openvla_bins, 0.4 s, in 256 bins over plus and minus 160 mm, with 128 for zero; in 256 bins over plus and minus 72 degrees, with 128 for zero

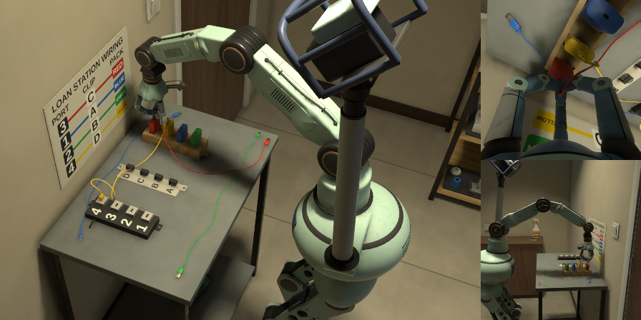R -281 -150 2017, -7 67 74, -36 68 -64, 0, tips 0 -8 132, 6 4 131, -8 4 132. Base. Camera 1435, 5 -71 -70

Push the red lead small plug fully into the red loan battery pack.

128 128 128 129 113 115 0 128 128 128 128 128 128 128 128 128 128 128 128
